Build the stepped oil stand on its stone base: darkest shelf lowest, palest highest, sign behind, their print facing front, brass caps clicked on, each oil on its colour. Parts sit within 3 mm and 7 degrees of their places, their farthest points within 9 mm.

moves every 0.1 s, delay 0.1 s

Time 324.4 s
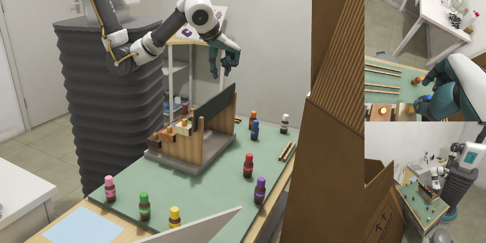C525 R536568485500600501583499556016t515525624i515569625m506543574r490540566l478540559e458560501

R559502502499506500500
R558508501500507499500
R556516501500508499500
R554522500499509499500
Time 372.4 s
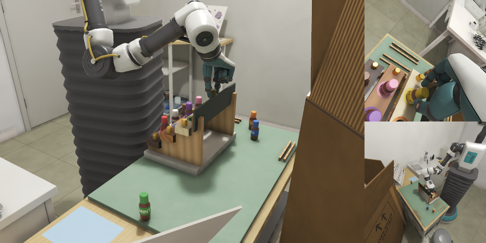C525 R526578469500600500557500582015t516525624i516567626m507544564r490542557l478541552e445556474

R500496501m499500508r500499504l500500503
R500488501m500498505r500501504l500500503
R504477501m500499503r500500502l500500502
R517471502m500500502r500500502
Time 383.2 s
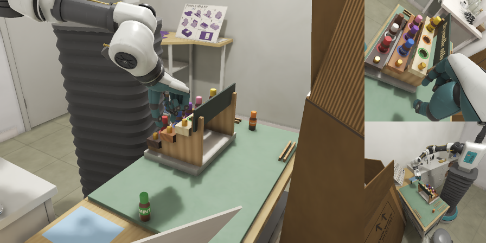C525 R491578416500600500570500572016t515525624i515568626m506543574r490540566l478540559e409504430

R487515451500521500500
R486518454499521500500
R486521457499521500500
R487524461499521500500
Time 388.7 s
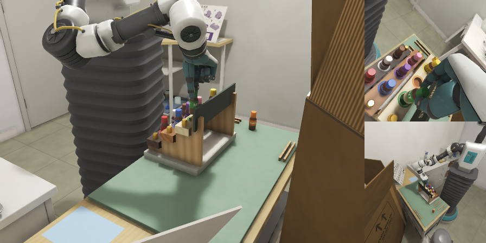C525 R510571445500600500534500594006t515531624i516560625m507545563r490543556l478542551e431537445

hold
hold
R500503501
R500507500
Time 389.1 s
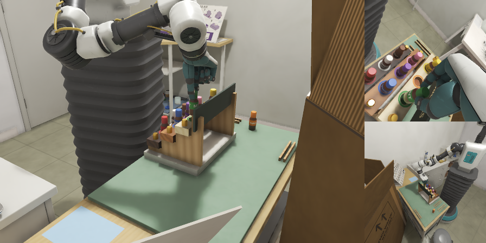C525 R510571445500600500534500594006t515531624i516560625m507545563r490543556l478542551e432537446

R500509501
R500508501
R500508501
R500508501
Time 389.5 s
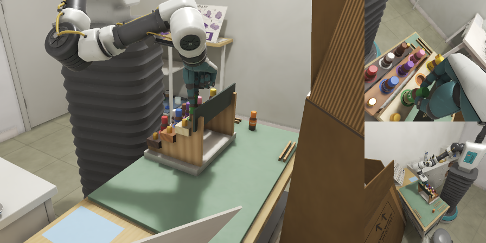C525 R510575445500600500534500594006t515531624i516560625m507545563r490543556l478542551e432539447

R500508501
R500507501
hold
hold
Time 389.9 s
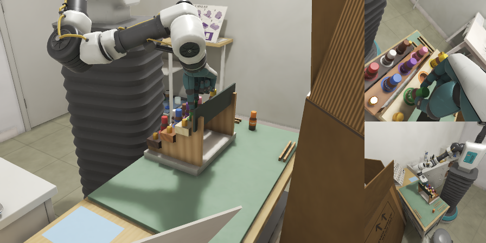C525 R510578445500600500534500594006t515531624i516560625m507545563r490543556l478542551e432541449

hold
R500499501t502509498i501492498
Rt500503499i500497499
Rt500499500i500501500
Rt500497500i500503500
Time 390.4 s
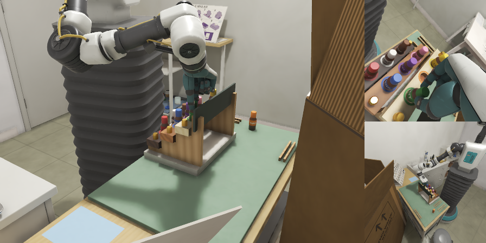C525 R510578445500600500534500594007t516531624i516561626m507545563r490543556l478542551e432541449

Rt500495500i500505500
Rt500494500i500507500m500501503r500498504l500499501
Rt499497500m500499504l501498505
Rm500498508r500498507l500499504
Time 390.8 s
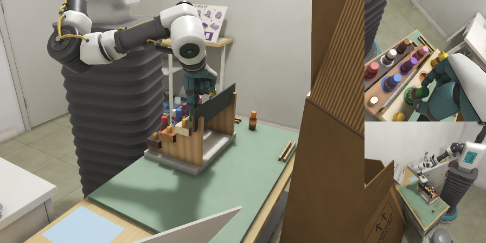C525 R510578445500600500534500594016t516525624i516567625m507545564r490542558l478541552e432541449

R499497502m500499508l500499503
R500487501i499500500l500500502
R502477500r500500502
R515469496m499500502r500500502l501500502
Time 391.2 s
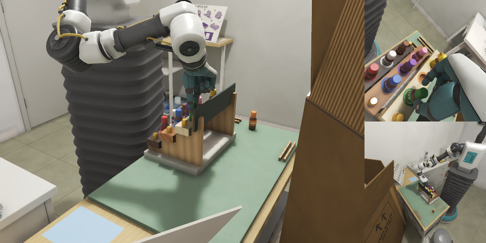C525 R510576445500600500534500594016t515525624i515569626m507544573r490541563l478540556e432540448

R528470493
R544482494r500500502l500500502
R552497499
R555510509
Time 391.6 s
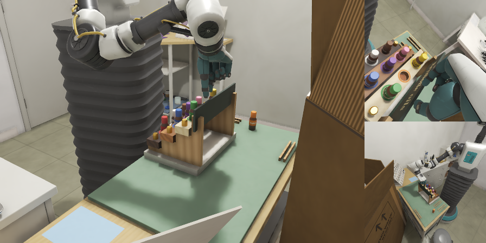C525 R522567442500600500534500594016t515525624i515569626m506543574r490541566l479540558e445540449

R552517517l500500501
R547522525
R543524531
R538525536
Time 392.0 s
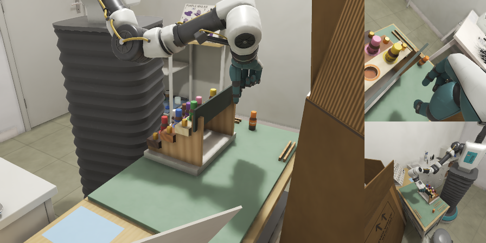C525 R542574448499600501534499594016t515525624i515569626m506543574r490541566l478540559e469541463

R534525539
R529525542
R526525545
R522524548
